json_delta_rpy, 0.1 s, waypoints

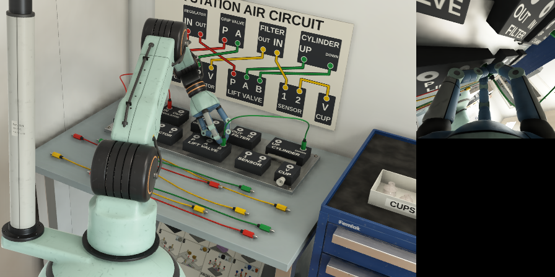R 514 -60 59, -34 -61 -71, -15 -72 68, 0, tips 0 -3 140, 10 5 144, -11 1 145. Base. Camera -994 -445 934, 84 24 -49, 30 -95 6

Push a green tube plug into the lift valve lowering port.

{"arm": {"position": {"x": 0.0, "y": 0.0, "z": 3.0}, "rotation": {"roll": 0.1, "pitch": -0.2, "yaw": -0.3}, "grip": 0.09, "thumb": {"thumb_x": 0.0, "thumb_y": -18.0, "thumb_z": 6.0}, "index": {"index_x": 8.0, "index_y": 5.0, "index_z": 2.0}, "middle": {"middle_x": -7.0, "middle_y": 8.0, "middle_z": 1.0}}, "base": {"forward": 0.5, "left": 0.2, "turn_left": 0.0}}
